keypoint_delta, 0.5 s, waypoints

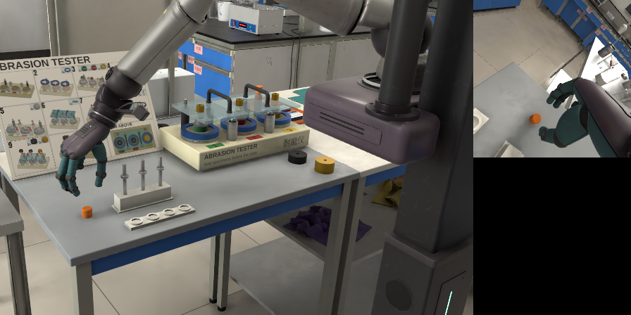R -294 509 1021, 1 100 1, -71 1 -71, 42, tips 15 18 125, 24 75 126, 6 75 125, -10 41 66, -21 40 60. Base. Camera 584, 2 39 92, 100 -6 0

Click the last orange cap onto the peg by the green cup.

R498520496496501497505500501t500500500i500500500m500500500r500500500l500500500 B500500500
